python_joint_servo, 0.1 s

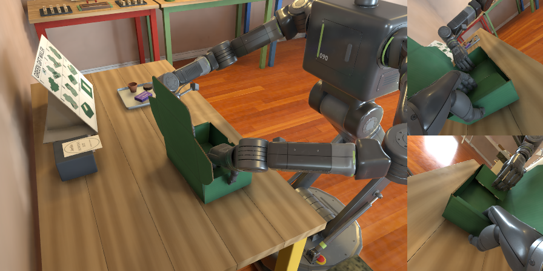R joints 59 28 -55 63 91 -78 -73, 535 -140 797, 0 0 -100, -8 100 0, 11, tips 15 33 124, 21 59 125, 4 60 124, -13 60 121, -28 60 109. L joints 73 37 -83 77 118 -53 -62, 514 84 847, -1 -19 -98, -8 98 -19, 52, tips 15 -14 124, 21 -81 125, 4 -82 125, -13 -79 121, -28 -81 109. Torso joints 278. Base. Camera 855 657 1463, -35 -73 -59, -90 44 -1
right.servo_j([1.032, 0.480, -0.963, 1.092, 1.592, -1.355, -1.266])
right.gripper.move(0.011)
right.move_thumb(0.015, 0.033, 0.124)
right.move_index(0.021, 0.059, 0.125)
right.move_middle(0.004, 0.060, 0.124)
right.move_ring(-0.013, 0.060, 0.121)
right.move_little(-0.028, 0.060, 0.109)
left.servo_j([1.279, 0.642, -1.450, 1.350, 2.056, -0.922, -1.075])
left.gripper.move(0.052)
left.move_thumb(0.015, -0.014, 0.124)
left.move_index(0.021, -0.081, 0.125)
left.move_middle(0.004, -0.082, 0.125)
left.move_ring(-0.013, -0.079, 0.121)
left.move_little(-0.028, -0.081, 0.109)
torso.move(0.278)
base.move(0.000, 0.000, 0.000)

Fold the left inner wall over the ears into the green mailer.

right.servo_j([1.022, 0.473, -0.971, 1.083, 1.580, -1.337, -1.273])
right.gripper.move(0.022)
right.move_index(0.021, 0.081, 0.128)
left.servo_j([1.333, 0.601, -1.522, 1.342, 1.963, -0.945, -0.973])
left.gripper.move(0.037)
left.move_thumb(0.015, -0.020, 0.124)
left.move_index(0.021, -0.079, 0.125)
left.move_middle(0.004, -0.079, 0.125)
left.move_ring(-0.013, -0.078, 0.121)
left.move_little(-0.028, -0.079, 0.109)
